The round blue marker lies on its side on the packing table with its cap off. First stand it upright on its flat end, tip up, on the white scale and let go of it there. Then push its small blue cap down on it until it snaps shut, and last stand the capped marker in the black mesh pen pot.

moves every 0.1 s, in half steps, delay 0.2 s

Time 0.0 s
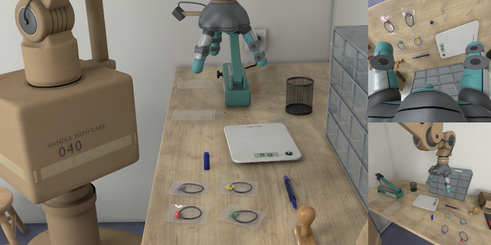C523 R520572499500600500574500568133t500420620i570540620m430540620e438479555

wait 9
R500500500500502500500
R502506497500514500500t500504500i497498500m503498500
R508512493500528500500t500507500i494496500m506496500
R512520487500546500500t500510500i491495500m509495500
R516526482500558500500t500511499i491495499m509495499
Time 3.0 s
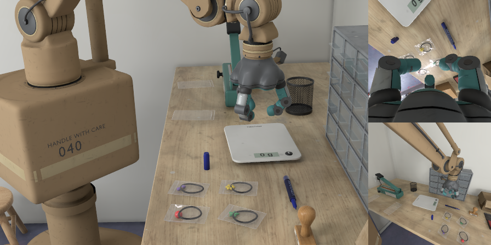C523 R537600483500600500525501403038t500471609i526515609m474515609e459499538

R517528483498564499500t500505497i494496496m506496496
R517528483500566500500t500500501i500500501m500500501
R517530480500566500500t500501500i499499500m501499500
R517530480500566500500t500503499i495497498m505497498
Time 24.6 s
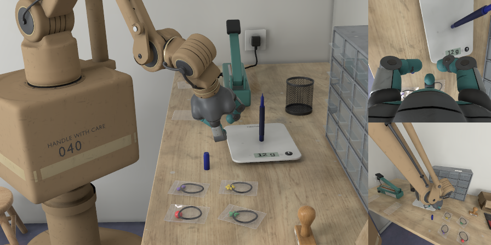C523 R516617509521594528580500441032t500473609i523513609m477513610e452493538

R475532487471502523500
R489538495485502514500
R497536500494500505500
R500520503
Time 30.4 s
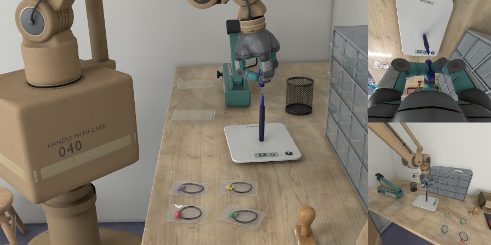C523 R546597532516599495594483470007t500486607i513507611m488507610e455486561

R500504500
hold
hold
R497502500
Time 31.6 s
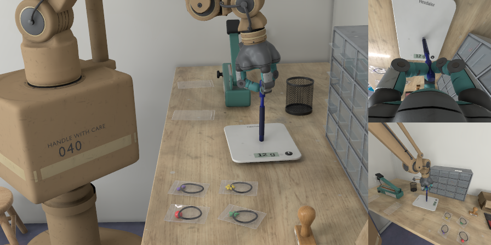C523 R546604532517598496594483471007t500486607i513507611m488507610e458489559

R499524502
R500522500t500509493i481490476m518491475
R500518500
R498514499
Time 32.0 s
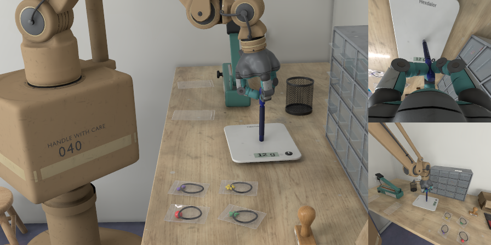C523 R546609532517598496594483471007t500486607i513507611m488507610e461491559

R500520500
R503522500t500511489i482490478m517490478
R503524500
R503524500500500503500
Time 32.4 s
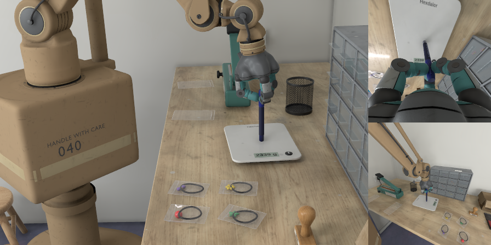C523 R545609532517598495594482471008t500487606i513508611m488507610e461492558

hold
R504524498
hold
hold
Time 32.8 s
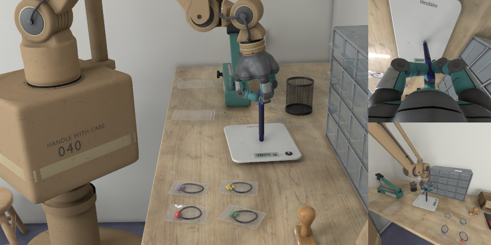C523 R545609532517598495594483471008t500487606i513508610m488507610e461492558

R503518500
R503510500
R503498500
R501486498
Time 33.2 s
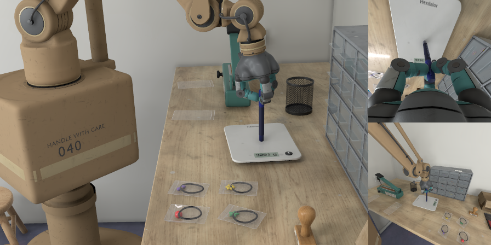C523 R546609532517599495594483471008t500487606i513508610m488507610e461492559

R500476500
R497470500
R500474500
R500482500
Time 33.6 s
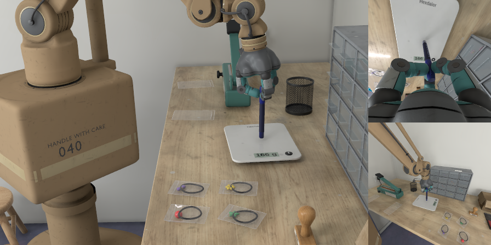C523 R546605532516599496594483471007t500487606i513508611m488507610e459490559

R500492500
hold
hold
R512490521t500510491i483490480m516491480
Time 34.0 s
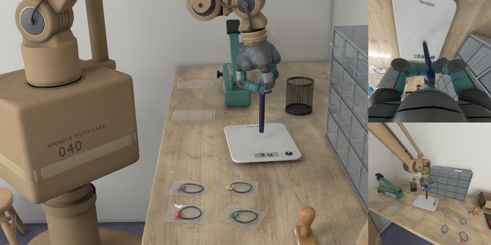C523 R546603532516599496594483471007t500487606i513508611m488507610e458489560

R527482547t500507494i486492486m513492486
R544474575t500506496i489493489m511494489
R557468591t500504497i490494491m509495491
R563464600t500504497i492495492m508495492
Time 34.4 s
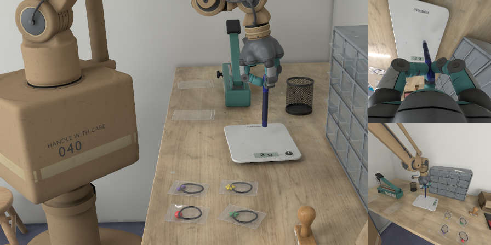C523 R551599541516599496594484471008t500486607i513508611m488507610e459488564

R562464602t500504497i493496493m507496493
R562464602t500503497i493496494m506496494
R563466600501500498500t500503498i494496495m506497495
R563466600m505497495
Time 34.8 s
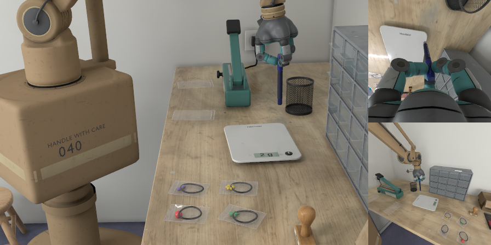C523 R565592563516599495594484471009t500486607i513508611m488507611e462490573

R561466599t500503498m505497496
R555474590i494497495
R548486577
R534498555
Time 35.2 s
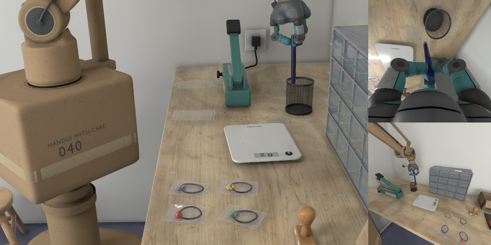C523 R577585585516599495594484470009t500485608i514508612m487507611e468495581

R521504535m505497496
R509504514i495497496
R502500504501500498500
hold
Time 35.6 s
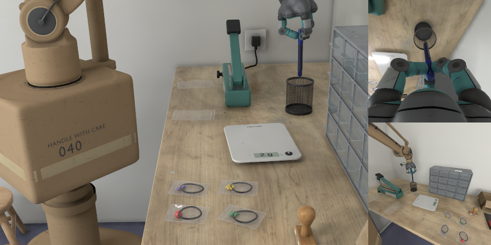C523 R583585593516599495594483470009t500485608i514508612m487507611e472500584

hold
hold
R498516499
R498534499
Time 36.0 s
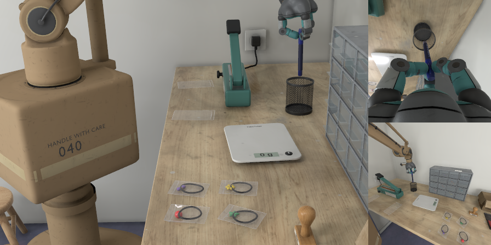C523 R583585593516599496594483470009t500485608i514508612m487507611e472499584

R498554499
R497566498
R495572496
R497572498
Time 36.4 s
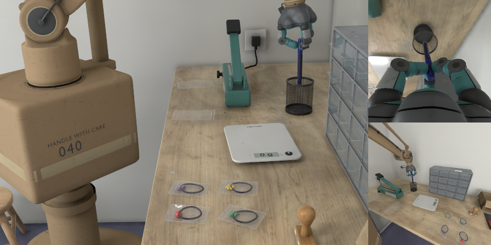C523 R582596593517599496594483470009t500485608i514508612m487507611e475503584

R497562498
R498550499
R497534500
R497524500
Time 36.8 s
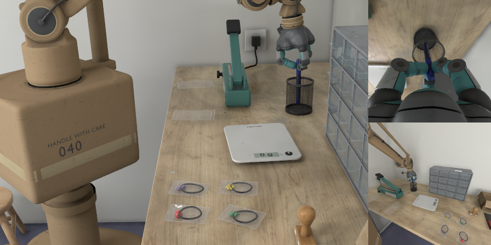C523 R582610592517599496594483470009t500485608i514508612m487507611e479509585

R500514500
R500512500
hold
R502512501
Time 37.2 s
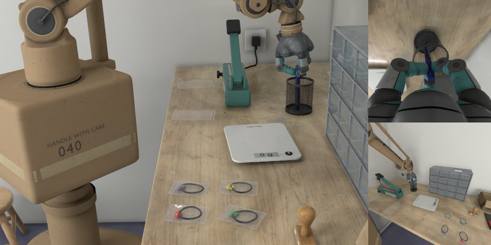C523 R581613593517599496594483470008t500486607i513508611m488507610e480510585

R503512500i496497497m504497497
hold
Rt500502499i497497498m503498498
R503512500t500501500i499499499m501499499
R502514501t500499500i500500499m501500500
R500516500i501500498m500500501
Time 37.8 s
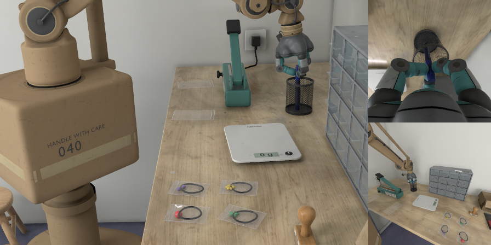C523 R581613593517599496594483470009t500486606i514508611m487507610e480510585

R500512500t500498500i501501497
Rt500498500m499501499
Rt500496500i503502498m496502496
R500490500t500491502i507504499m490506498
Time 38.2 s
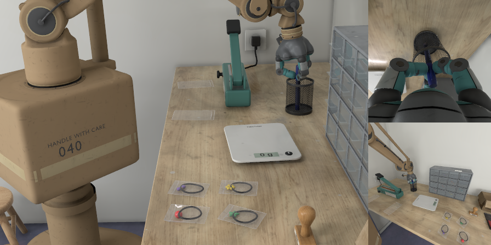C523 R582615593517599496594483470012t500484606i516509609m487508611e481511585

R500476500t500489502i510506500m488507497
R498460499t500491502i507504501m491505500
R498452499t500495502m495503501
R497446500i501501501
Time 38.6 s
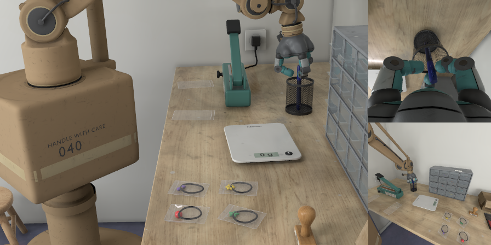C523 R582611593516599496594483470031t500475608i523513608m478513608e479509585

R493446500t500499501
R477446498i500500501m500500501
R461446496
R444446496
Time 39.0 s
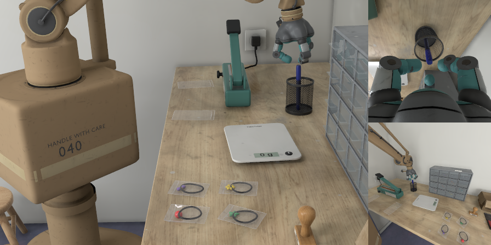C523 R579599592516599496594483470035t500473609i524514609m476514609e474502584

R434450496
R441458496
R458470496
R478484499
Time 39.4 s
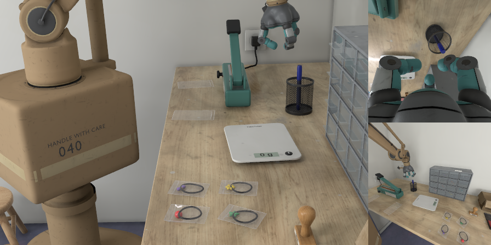C523 R567589591517598496594483470035t500472609i524514610m476514610e462490583

hold
hold
hold
hold
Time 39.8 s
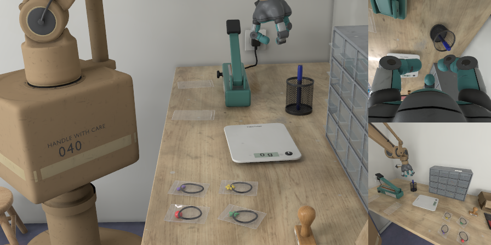C523 R564587591517599496594483470035t500472609i524514610m476514610e460488583

hold
hold
hold
hold
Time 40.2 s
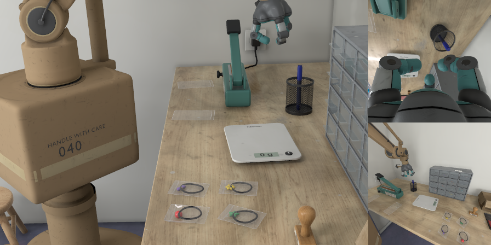C523 R564587591516599496594483470035t500472609i524514610m476514610e460488583

hold
hold
hold
hold
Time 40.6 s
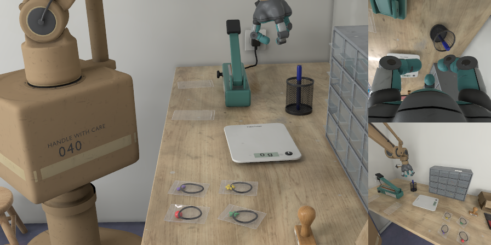C523 R564587591516599496594483470035t500472609i524514610m476514610e460488583

hold
hold
hold
hold
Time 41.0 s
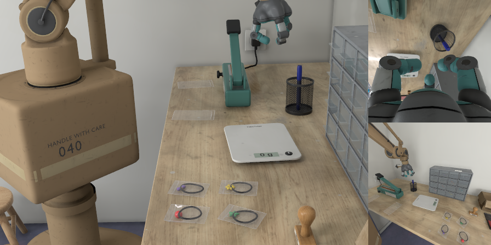C523 R564587591516599496594483470035t500472609i524514610m476514610e460488583

hold
hold
hold
hold
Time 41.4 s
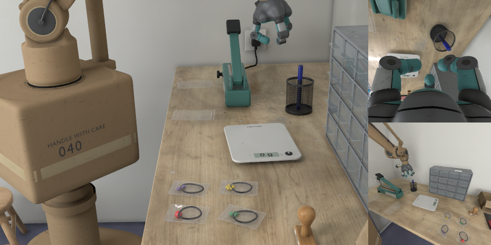C523 R564587591516599496594483470035t500472609i524514610m476514610e460488583

hold
hold
hold
hold
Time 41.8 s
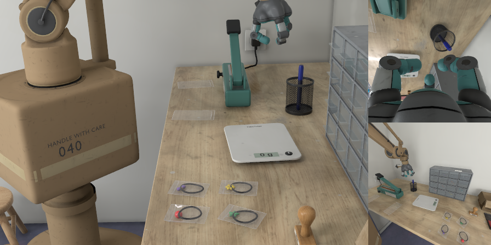C523 R564587591516599496594483470035t500472609i524514610m476514610e460488583

hold
hold
hold
hold
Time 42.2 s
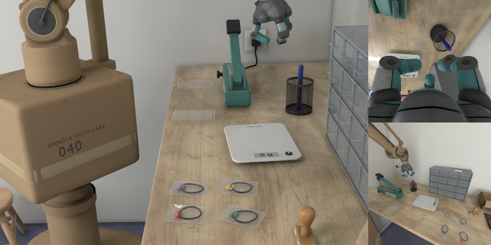C523 R564587591516599496594483470035t500472609i524514610m476514610e460488583

hold
hold
hold
hold
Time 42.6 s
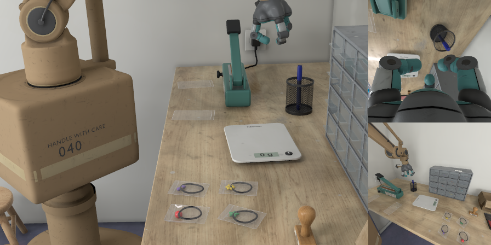C523 R564587591516599496594483470035t500472609i524514610m476514610e460488583

hold
hold
hold
hold
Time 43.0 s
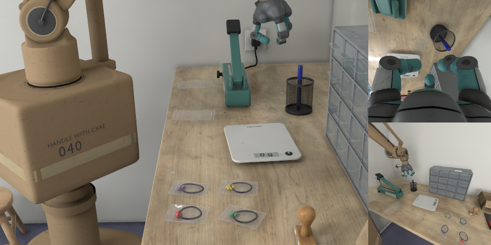C523 R564587591516599496594483470035t500472609i524514610m476514610e460488583

hold
hold
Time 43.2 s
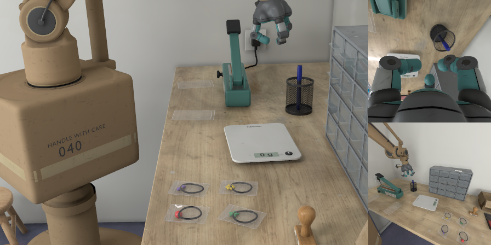C523 R564587591516599496594483470035t500472609i524514610m476514610e460488583

hold
hold
hold
hold
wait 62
done
